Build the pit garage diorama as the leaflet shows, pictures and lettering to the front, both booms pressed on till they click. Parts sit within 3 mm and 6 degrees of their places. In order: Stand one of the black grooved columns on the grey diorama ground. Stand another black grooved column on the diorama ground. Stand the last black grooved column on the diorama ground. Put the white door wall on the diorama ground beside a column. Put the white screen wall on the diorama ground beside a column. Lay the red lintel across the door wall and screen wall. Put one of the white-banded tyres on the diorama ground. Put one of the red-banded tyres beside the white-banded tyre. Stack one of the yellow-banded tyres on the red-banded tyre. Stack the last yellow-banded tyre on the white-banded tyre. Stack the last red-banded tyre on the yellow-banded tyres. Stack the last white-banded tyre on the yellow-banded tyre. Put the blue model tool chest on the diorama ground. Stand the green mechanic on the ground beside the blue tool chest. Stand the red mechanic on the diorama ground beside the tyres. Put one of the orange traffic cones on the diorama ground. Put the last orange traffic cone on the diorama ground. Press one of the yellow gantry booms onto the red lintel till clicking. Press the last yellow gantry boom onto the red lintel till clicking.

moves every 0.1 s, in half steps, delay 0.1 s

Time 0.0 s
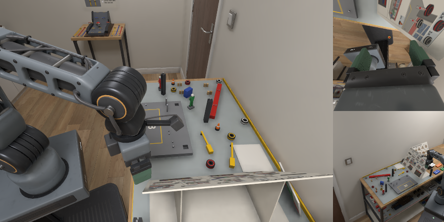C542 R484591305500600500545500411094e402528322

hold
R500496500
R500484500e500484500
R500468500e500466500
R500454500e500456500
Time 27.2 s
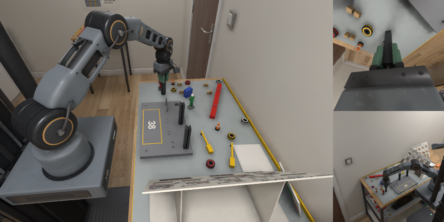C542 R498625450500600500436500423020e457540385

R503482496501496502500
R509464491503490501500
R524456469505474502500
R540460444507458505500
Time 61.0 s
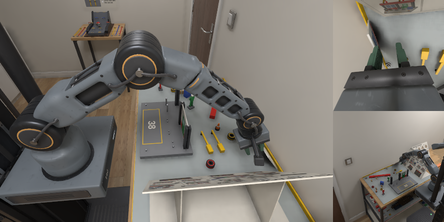C542 R583628342545589505411545492036e489539334

R539490504503500480500
R537494505501500481500
R531498503502500483500
R527500503501500486500
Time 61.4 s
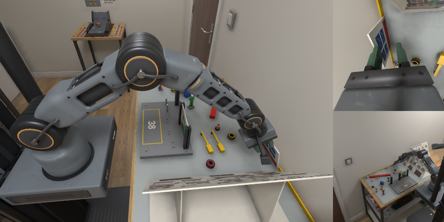C542 R591625343560580506420560493036e489540334

R524500503500500488500
R520502503501498490500
R516504500501498493500
R512504500500500496500
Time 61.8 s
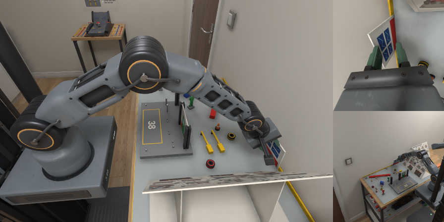C542 R595624343566575507425566493037e490542334

R507500501501500497500
R502498499
R497496499
R497492499
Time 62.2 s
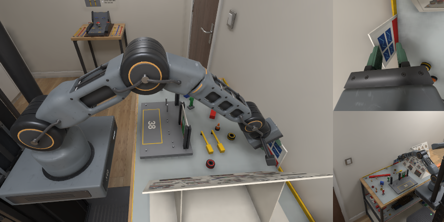C542 R596624343567574507426567493036e491542334

R498492501
R497494499
hold
hold
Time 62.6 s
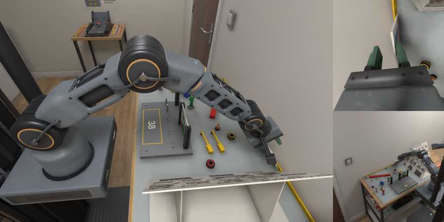C542 R596622343567574507426567493036e490541334

hold
R502506504499500510500
R504514507497500520500
R506522511498500529500
R507524512498500533500
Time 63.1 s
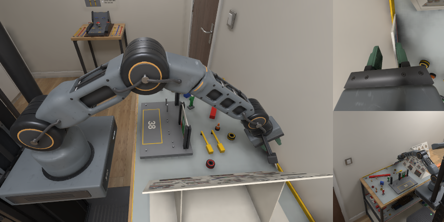C542 R596623344561579506422562493036e491544334

R506520511498498529500
R502514508497498520500
R499506503499500510500
hold
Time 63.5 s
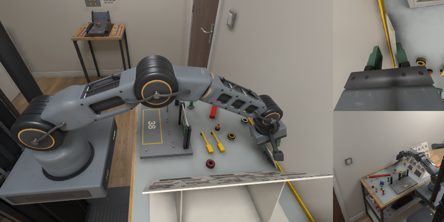C542 R597628346543590505410543491036e496555336

hold
R502500499500500500464
hold
hold
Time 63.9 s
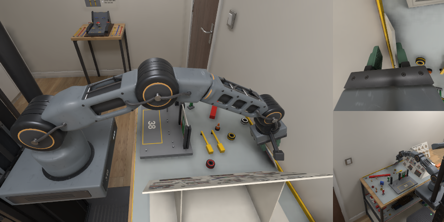C542 R597628346542590505410543491036e496555336

hold
hold
hold
hold
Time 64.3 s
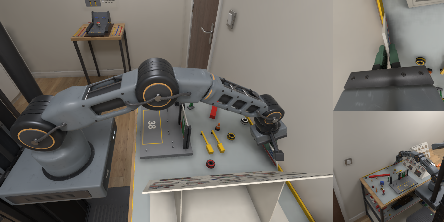C542 R597628346542590505410543491007e496555336

hold
R500496500
R498480501
R495458503
